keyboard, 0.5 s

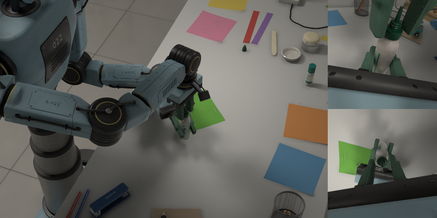R 31 1176 1091, 0 100 0, -62 0 -78, 33. L 38 1251 1076, 37 30 -88, -92 1 -38, 30. Camera 1324, -2 73 68, 100 3 0

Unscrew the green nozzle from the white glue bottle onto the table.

R> a1 f1 e2 x33 L> x7
